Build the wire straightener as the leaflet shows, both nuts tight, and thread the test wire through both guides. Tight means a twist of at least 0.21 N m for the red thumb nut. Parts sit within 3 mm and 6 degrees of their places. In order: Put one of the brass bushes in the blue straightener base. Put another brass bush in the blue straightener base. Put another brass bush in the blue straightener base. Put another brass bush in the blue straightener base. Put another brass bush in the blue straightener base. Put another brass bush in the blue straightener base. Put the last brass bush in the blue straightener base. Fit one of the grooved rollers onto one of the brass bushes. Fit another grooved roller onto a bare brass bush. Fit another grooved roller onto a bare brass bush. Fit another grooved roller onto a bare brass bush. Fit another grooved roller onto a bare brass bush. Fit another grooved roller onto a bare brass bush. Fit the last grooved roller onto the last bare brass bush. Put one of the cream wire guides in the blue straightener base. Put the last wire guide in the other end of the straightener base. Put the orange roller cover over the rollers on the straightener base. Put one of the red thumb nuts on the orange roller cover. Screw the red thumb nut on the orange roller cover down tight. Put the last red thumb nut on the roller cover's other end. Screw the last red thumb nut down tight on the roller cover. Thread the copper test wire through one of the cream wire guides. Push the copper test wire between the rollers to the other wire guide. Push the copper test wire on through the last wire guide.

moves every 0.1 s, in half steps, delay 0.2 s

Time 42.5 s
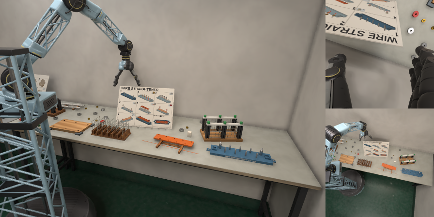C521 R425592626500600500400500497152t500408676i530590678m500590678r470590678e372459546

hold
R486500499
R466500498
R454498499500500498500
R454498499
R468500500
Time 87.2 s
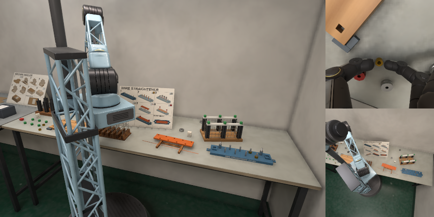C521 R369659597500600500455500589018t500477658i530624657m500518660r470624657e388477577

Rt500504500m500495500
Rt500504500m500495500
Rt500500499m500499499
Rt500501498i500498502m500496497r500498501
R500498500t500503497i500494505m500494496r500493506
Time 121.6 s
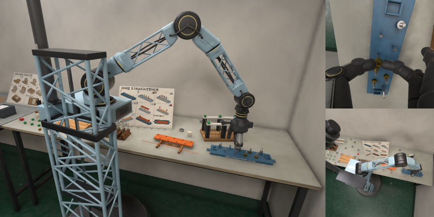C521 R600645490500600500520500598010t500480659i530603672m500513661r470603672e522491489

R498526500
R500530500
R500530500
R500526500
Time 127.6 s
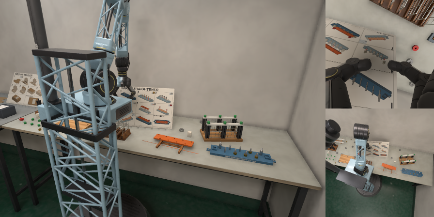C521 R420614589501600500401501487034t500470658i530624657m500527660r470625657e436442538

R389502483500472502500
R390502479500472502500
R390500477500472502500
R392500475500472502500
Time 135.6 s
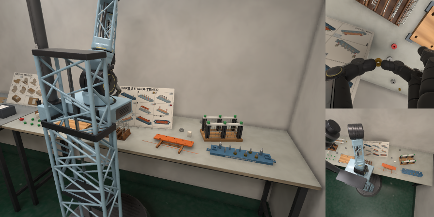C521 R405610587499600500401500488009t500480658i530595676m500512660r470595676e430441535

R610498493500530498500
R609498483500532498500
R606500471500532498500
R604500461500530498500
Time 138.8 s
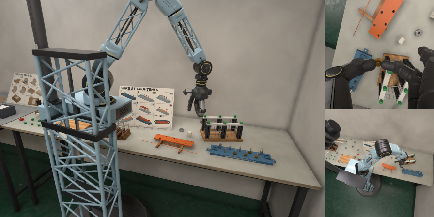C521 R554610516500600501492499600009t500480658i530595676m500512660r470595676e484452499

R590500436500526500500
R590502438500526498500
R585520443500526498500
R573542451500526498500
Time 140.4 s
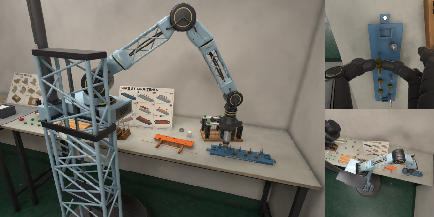C521 R587644494500600500536500593009t500480658i530595676m500512660r470595676e516483495

R498520502
R498522500
R500528500
R500530500
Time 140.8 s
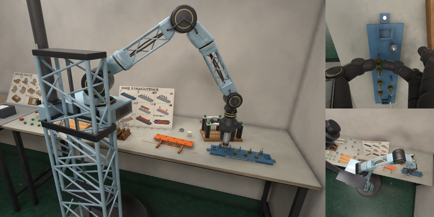C521 R587647494500600500536500593009t500480658i530595676m500512660r470595676e518485495

R500528500
R500524500
R500516500
hold
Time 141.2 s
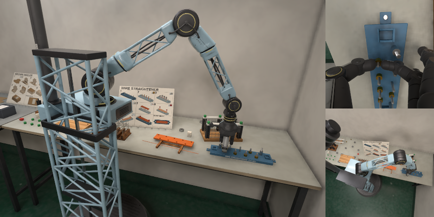C521 R586654494500600500536500593009t500480658i530595676m500512660r470595676e521490495

hold
hold
R500498500t500505498m500494498
Rt500502499m500498499
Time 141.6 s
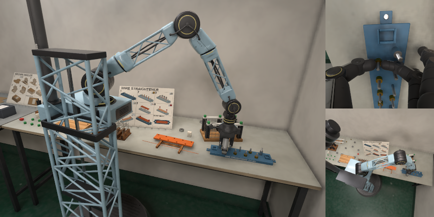C521 R587655494500600500536500593009t500480658i530595676m500512660r470595676e521490495

R500498500t500499500m500500499
R500496500m500501500
Rt500498500
R500492500t500497500i500506497m500504500r500505497
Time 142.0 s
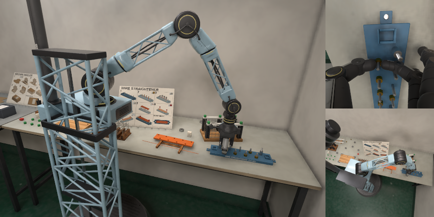C521 R587655494500600500536500593009t500480658i530595676m500513660r470595676e521490495

R500472500t500495500i500517491m500508500r500516491
R500448500t500492500i500520489m500510500r500517491
R498420500t500491501i500519488m500511500r500520487
R498402500500496500500t500494500i500513490r500515489
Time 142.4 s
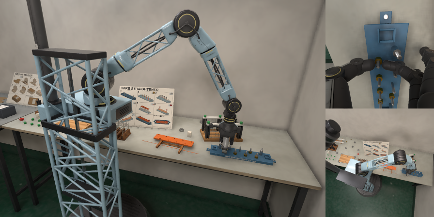C521 R587650494500600500536500593019t500476658i530606671m500518660r470605671e519486495

R498392500500488500500t500498500i500509493r500511492
R500390500500482502500
R500392500500480502500i500503497
R500392500500478502500r500501499
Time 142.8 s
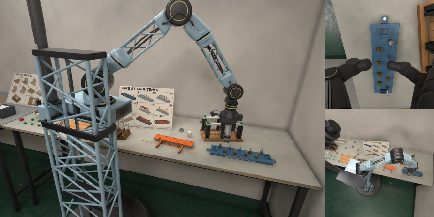C521 R586632494501600500532500595034t500470658i530621660m500527660r470622659e510475494

R500390500500476502500
R496390502500476502500
R481398513500478502500
R460408527500478502500
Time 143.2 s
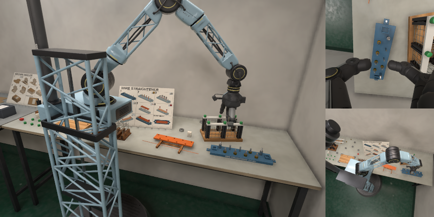C521 R586605494501600500513500599034t500470658i530624657m500527660r470624657e495461491

R436432540500476500500
R421454549500476500500
R411476558500476502500
R410490560500474502500
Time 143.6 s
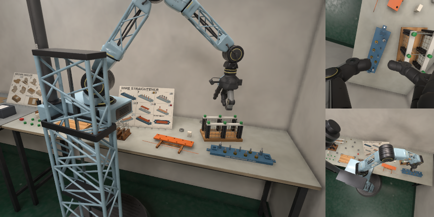C521 R576588500501600500496500600034t500470658i530624657m500527660r470625657e480449492

R408498560500474502500
R406498558500476502500
R408498560500476502500
R408500560500474502500
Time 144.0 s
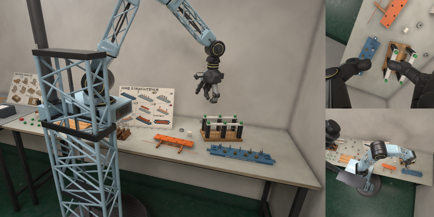C521 R556585513501600500477500597034t500470658i530624657m500527660r470625657e465442495

R408500560500474502500
R408500560500474502500
R408500560500474502500
R408500558500474502500
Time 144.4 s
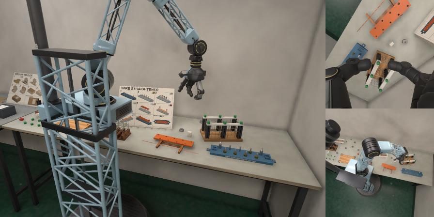C521 R535585526501600500458500591034t500470658i530624657m500527660r470625657e452438498

R408500558500474502500
R408500558502474502500
R408498560502472502500
R408498560500472502500
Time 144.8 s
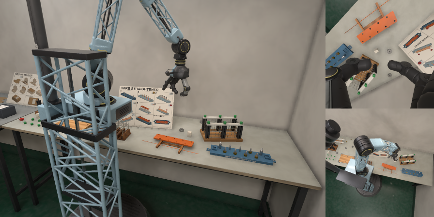C521 R518585537501600500443501582034t500470658i530624657m500527660r470625657e443435499

R408500560500474502500
R408500560502474502500
R408500560502474502500
R413500556500474502500
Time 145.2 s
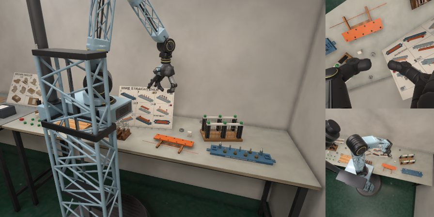C521 R495585551501600500425501567034t500470658i530624657m500527660r470625657e430433501

R448500535500484502500
R485500513
hold
R502500500
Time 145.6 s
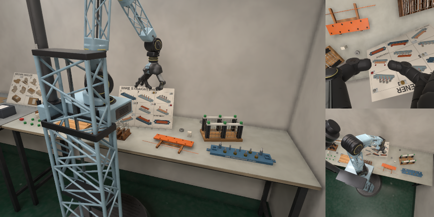C521 R480585561501600499416501555034t500470658i530624657m500527660r470625657e426433501

R494500504502498500500
R461500525502488500500
R425498549500478500500
R408498560500474500500
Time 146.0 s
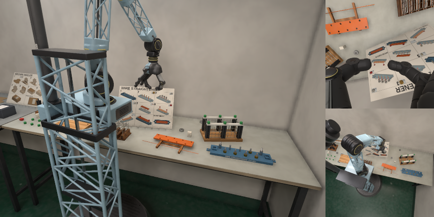C521 R479585561500600500416500554034t500470658i530624657m500527660r470625657e425433501

R406500560500472502500
R408502558500472502500
R406502558500472502500
R404500560500472502500
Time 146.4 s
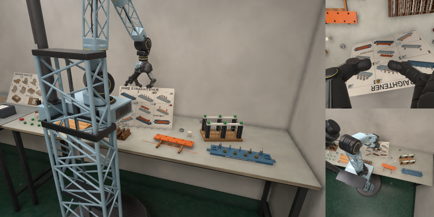C521 R462585572501600500408501538034t500470658i530624657m500527660r470625657e422433502

R406500560502474502500
R408500560502474502500
R408500558500472502500e528506534
R408500560500472502500
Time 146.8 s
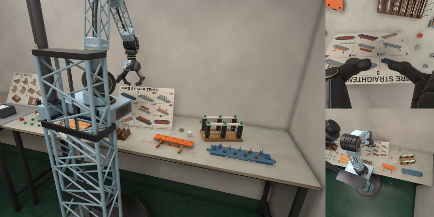C521 R439585587501600500401501516034t500470658i530624657m500527660r470625657e424433508

R408500560500474504500
R406502560502474504500
R408502558502474502500
R408502558500474502500
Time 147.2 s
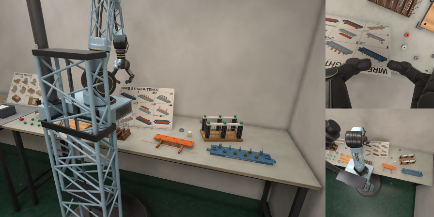C521 R419585600501600500400501495034t500470658i530624657m500527660r470625657e431436519

R408504560500474502500
R408508560502474500500
R408510558502474500500
R407512556502474502500
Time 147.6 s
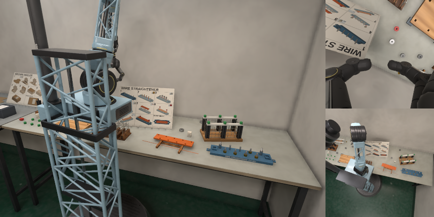C521 R398586612501600499403500475034t500470658i530624657m500527660r470625657e434441536

R410516558502474502500
R410520558500474502500
R407522556500474502500
R409528556502476502500
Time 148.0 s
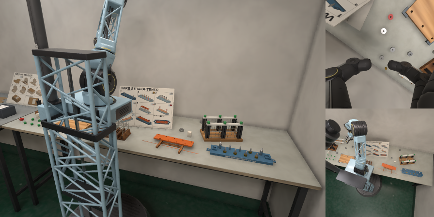C521 R378589625501600500410501457034t500470658i530624657m500527660r470625657e432450555

R413532554502476500500
R415540554502476500500
R417546553502476502500
R421552551502476502500
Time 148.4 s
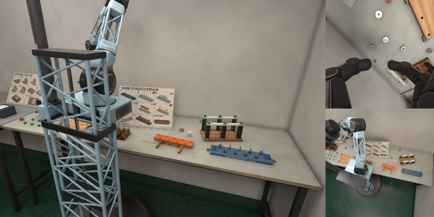C521 R358595637501600499420500440034t500470658i530624657m500527660r470625657e425462573

R425560549502476502500
R431570545502476500500e460574567
R438578540502476500500
R446584536504478502500
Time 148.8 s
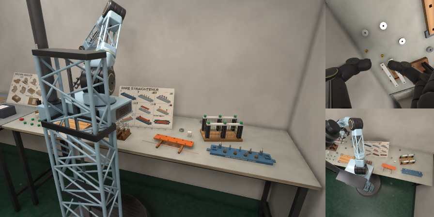C521 R341608648500600499432499427034t500470658i530624657m500527660r470625657e416479589

R454592529504478502500
R463598522502478502500
R473602520502480502500
R483602513502486502500
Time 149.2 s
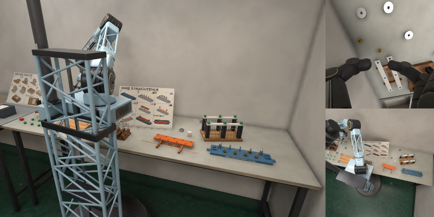C521 R329627655501600499446500416034t500470658i530624657m500527660r470625657e407496601

R490598507
R498578504
R500554502
R502526500
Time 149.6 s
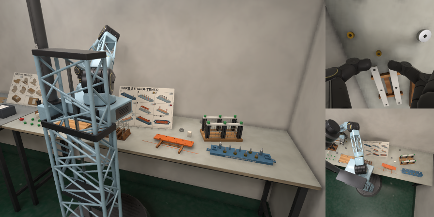C521 R326649658500600499453499412034t500470658i530624657m500527660r470625657e401510607

hold
R502498500
hold
hold
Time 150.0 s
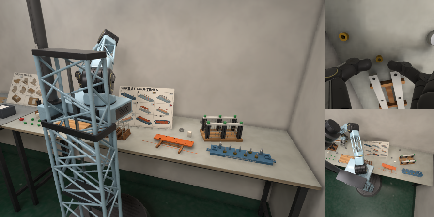C521 R325654658500600500453500412034t500470658i530624657m500527660r470625657e401512608

hold
R500512498t500504500m500496500
R498524498t500505500m500495500e496518506
R496526498t500505500m500495500e496520506
